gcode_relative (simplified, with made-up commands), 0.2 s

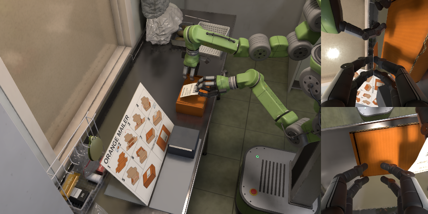R 589 -83 911, 3 0 -100, 11 99 0, 28, tips 18 -22 147, 18 22 147, -18 22 147, -18 -22 147. L 526 30 940, 93 12 -34, -34 -5 -94, 0, tips 18 3 145, 18 -9 145, -18 -7 146, -18 5 145. Base. Camera 350 1057 1998, 23 -62 -75, -96 -29 -5

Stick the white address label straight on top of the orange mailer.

T1 G91 G1 X0.0 Y1.3 Z0.1 A0.0 B0.0 C0.0 S28.1
T2 G91 G1 X0.0 Y1.3 Z0.0
M100 (base) -0.1 -3.4 0.0
